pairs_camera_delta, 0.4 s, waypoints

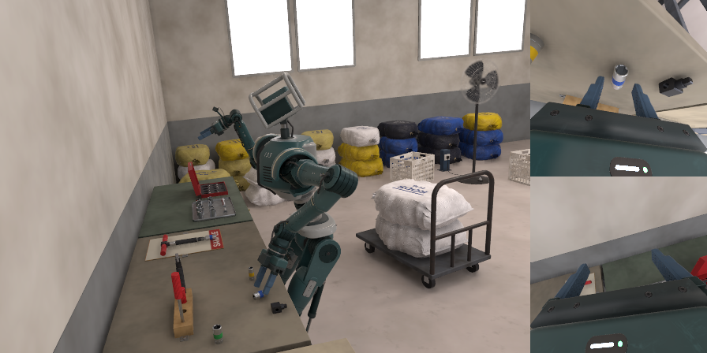R -337 -218 2060, -88 47 9, -7 -30 95, 110. L -11 383 1343, -39 92 -4, 50 17 -85, 50. Base. Camera 747, -9 -96 -25

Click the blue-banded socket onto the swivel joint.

R: position x=+0 y=+0 z=+0 | L: position x=+4 y=+20 z=+6 rotation rx=-7.3 ry=-3.7 rz=+13.1 | base forward=+0 left=+0 turn_left=+0.0
